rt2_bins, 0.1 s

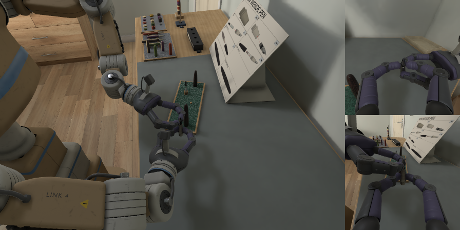R 583 -31 113, 20 95 -25, 98 -20 4, 7, tips 0 -11 146, 0 13 146. L 589 -21 135, 87 -46 -20, -40 -87 28, 10, tips 0 15 130, 0 -12 131. Base. Camera 601 -396 560, -7 69 -72, 100 5 -5

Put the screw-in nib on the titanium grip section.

0 128 128 128 128 128 128 255 128 128 128 128 128 128 125 130 129 128 128 128 202 128 128 128 128 128 128 128 128 128
